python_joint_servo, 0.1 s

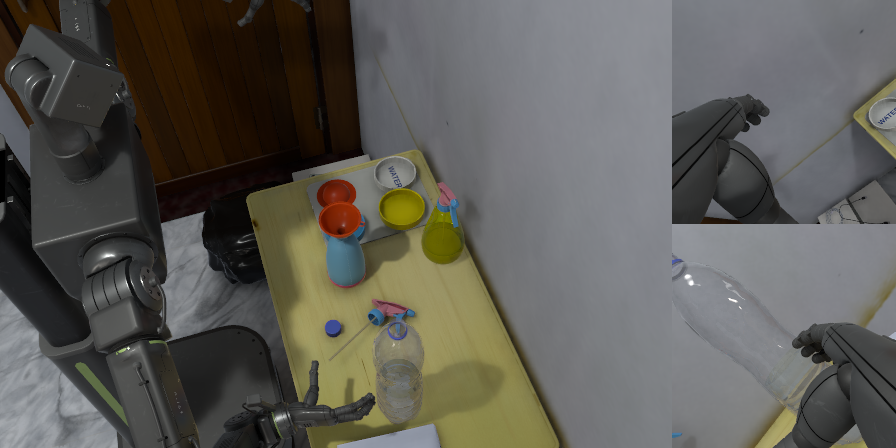R joints 18 75 -90 113 95 80 51, 371 -303 848, 77 64 8, 63 -77 7, 81, tips 13 -22 96, 18 101 97, 3 102 98, -11 102 95, -24 99 77. L joints 21 102 -2 118 92 -69 29, 437 394 1113, 0 0 -100, -100 0 0, 81, tips 13 31 89, 18 -110 90, 3 -111 91, -11 -111 87, -26 -105 71. Torso joints 693. Base. Camera 316 -849 2083, 9 58 -81, 96 -26 -8
right.servo_j([0.309, 1.310, -1.579, 1.981, 1.659, 1.393, 0.890])
right.gripper.move(0.081)
right.move_thumb(0.013, -0.022, 0.096)
right.move_index(0.018, 0.101, 0.097)
right.move_middle(0.003, 0.102, 0.098)
right.move_ring(-0.011, 0.102, 0.095)
right.move_little(-0.024, 0.099, 0.077)
left.servo_j([0.375, 1.772, -0.032, 2.051, 1.607, -1.210, 0.498])
left.gripper.move(0.081)
left.move_thumb(0.013, 0.031, 0.089)
left.move_index(0.018, -0.110, 0.090)
left.move_middle(0.003, -0.111, 0.091)
left.move_ring(-0.011, -0.111, 0.087)
left.move_little(-0.026, -0.105, 0.071)
torso.move(0.693)
base.move(0.000, 0.000, 0.000)

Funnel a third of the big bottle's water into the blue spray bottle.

right.servo_j([0.171, 1.257, -1.366, 1.848, 1.767, 1.317, 0.936])
right.move_index(0.017, 0.101, 0.097)
right.move_middle(0.003, 0.101, 0.097)
right.move_ring(-0.011, 0.102, 0.094)
right.move_little(-0.023, 0.099, 0.078)
left.servo_j([0.370, 1.771, -0.028, 2.050, 1.607, -1.210, 0.498])
left.move_thumb(0.013, 0.032, 0.089)
left.move_index(0.018, -0.111, 0.090)
left.move_little(-0.026, -0.105, 0.070)
